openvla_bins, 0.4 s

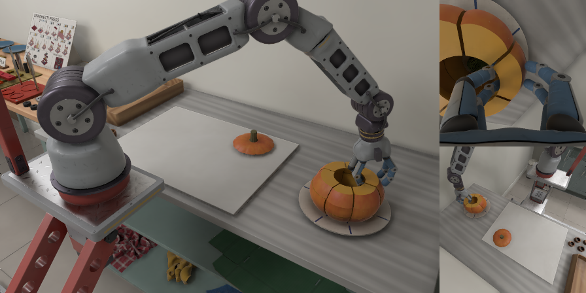R 437 95 1051, 23 81 54, 97 -20 -10, 37, tips 18 -25 146, 18 28 146, -18 28 146, -18 -26 146. Base. Camera 751, -2 -84 -54

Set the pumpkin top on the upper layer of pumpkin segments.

128 128 128 128 128 128 103 128 123 128 128 131 128 128 132 128 128 123 128 128 128 128
